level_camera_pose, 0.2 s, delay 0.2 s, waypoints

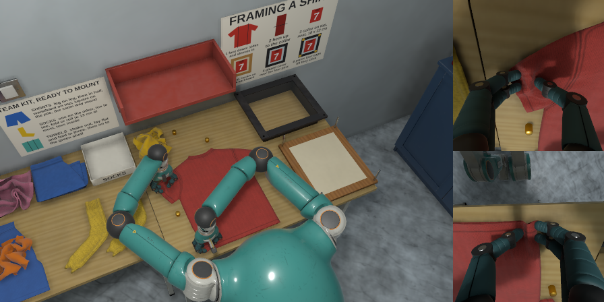R -55 1475 627, 1 100 0, -90 1 -43, 17, tips 0 -17 144, 12 17 145, -12 17 145. L -242 1474 885, 0 100 -1, 91 0 41, 20, tips 0 18 143, 12 -20 145, -12 -19 145. Base. Camera 1491, 1 81 59, 100 -1 0
R486869407501600500410501457017t500500500i500500500m500500500 L439869471500600499591500541020t500500500i500500500m500500500 B500500500

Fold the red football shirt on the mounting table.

R487869407501600499409500457000t500512495i500489497m500489496 L440869472500600500591500541000t500484493i500514496m500514496
